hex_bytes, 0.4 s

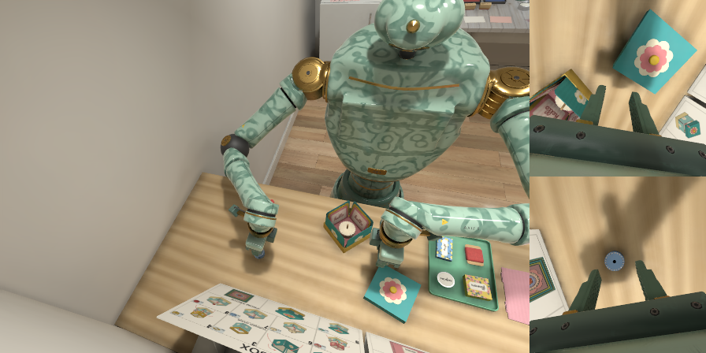R -131 790 358, -19 98 6, 31 0 95, 52. L 205 752 287, -5 100 1, -29 0 -96, 36. Base. Camera 859, -11 78 61, 99 14 0

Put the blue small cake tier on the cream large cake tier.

800800800800800800871A26A5193480E868808AC2800800800
